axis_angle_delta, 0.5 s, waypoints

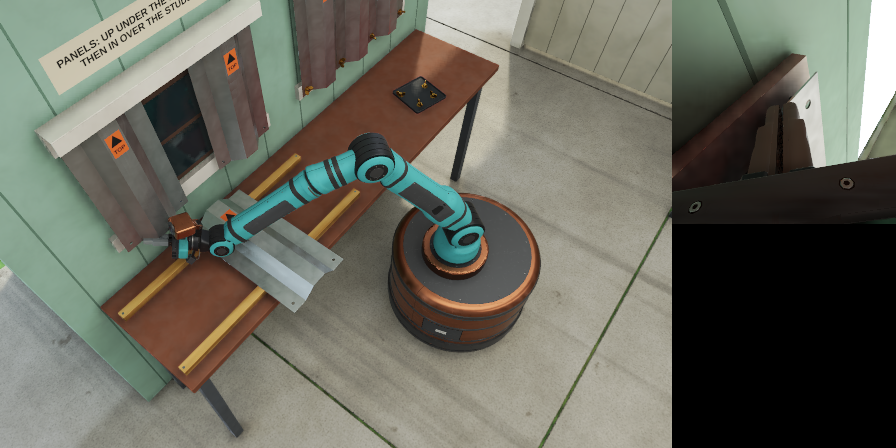R 1113 -195 925, 93 -25 27, 25 97 1, 2. Base. Camera 905 884 2289, -21 -54 -82, -92 40 -3

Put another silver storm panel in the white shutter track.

position: 0.5 -0.7 0.2; rotation: -0.73 -0.62 0.28 1.5; gripper: 0.0
base: 0.0 0.0 0.0
